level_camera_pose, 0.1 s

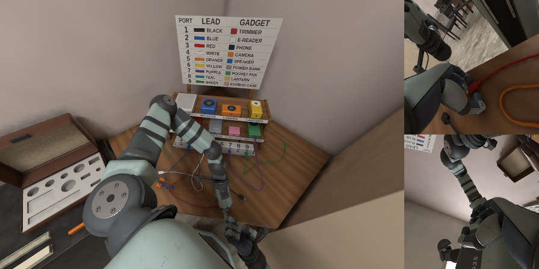R 109 453 62, 7 -99 10, -88 -1 48, 14, tips 15 21 91, 14 58 92, 6 36 62, -9 34 55. L 78 665 164, 0 100 0, -34 0 94, 15, tips 14 -20 90, 14 -59 91, 5 -37 62, -8 -33 55. Base. Head 40 49. Camera 1465, 0 76 65, 100 0 0
R527613266507401510412499548014t500500500i500500500m500500500r500500500 L520666291500600500466500594015t500500500i500500500m500500500r500500500 B500500500 E500500

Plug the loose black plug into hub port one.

Rt501499500i500499500r500500499 L520662291500600500466500594015t500499501 E499500
